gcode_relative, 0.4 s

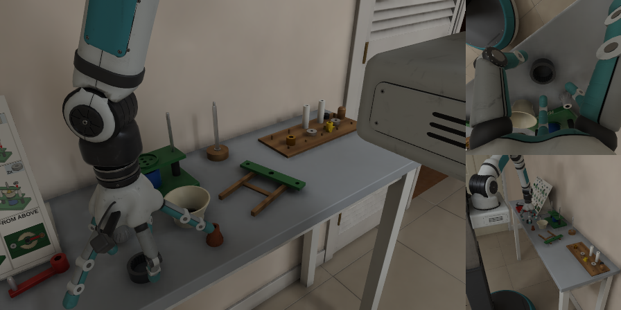R 406 388 893, 0 0 -100, 100 6 0, 89, tips 0 -53 147, 112 -37 129, 31 42 146, -31 43 146, -113 -36 129. Base. Camera -6 458 1288, 74 -46 -49, -55 -83 -4

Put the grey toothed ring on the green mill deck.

G91 G1 X-0.4 Y-0.9 Z-14.8 A0.0 B0.0 C0.0 S70.4
M100 (thumb) 0.0 10.6 0.1
M100 (middle) -6.6 -8.8 -0.1
M100 (ring) 7.1 -9.3 0.4
